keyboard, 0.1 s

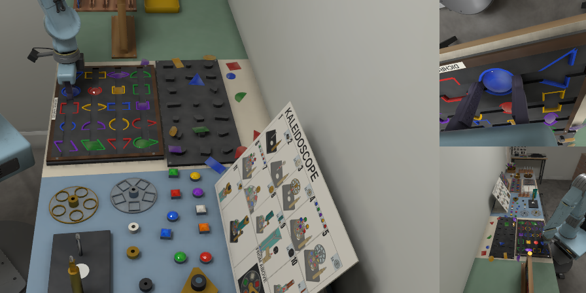R -349 851 1144, 0 100 0, -16 0 99, 45. Base. Camera 1672, 6 68 73, 100 -8 0

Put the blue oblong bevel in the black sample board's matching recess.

> r4
